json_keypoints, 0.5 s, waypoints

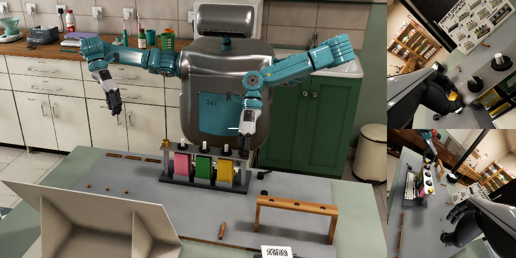R 463 -328 252, -1 1 -100, 72 70 0, 32, tips 15 23 124, 24 70 125, 6 70 125. L 485 135 162, -1 1 -100, -100 -6 1, 17, tips 16 -31 124, 24 -63 126, 6 -63 125. Base. Camera 1622 247 834, -86 -21 -46, -24 97 0
{"right": {"points": [463.6, -329.0, 372.5, 444.0, -346.1, 252.5, 481.1, -309.8, 252.5], "thumb": [14.7, 23.3, 124.4], "index": [23.8, 69.8, 125.3], "middle": [6.4, 70.5, 125.3]}, "left": {"points": [487.0, 132.9, 281.8, 466.7, 133.6, 162.0, 504.0, 135.8, 161.5], "thumb": [15.6, -30.8, 124.3], "index": [24.0, -63.0, 125.7], "middle": [5.8, -63.4, 124.7]}, "base": [0.0, 0.0, 0.000]}

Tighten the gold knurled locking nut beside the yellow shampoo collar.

{"right": {"points": [463.8, -328.7, 372.7, 444.0, -346.1, 252.7, 481.5, -309.5, 252.7], "thumb": [14.8, 23.3, 124.5], "middle": [7.3, 69.9, 125.3]}, "left": {"points": [484.9, 134.2, 282.0, 478.0, 144.0, 162.1, 493.2, 127.1, 162.0], "thumb": [16.6, -49.7, 118.3], "index": [22.3, -52.1, 122.7], "middle": [5.6, -55.7, 122.0]}, "base": [-0.2, 0.3, 0.000]}
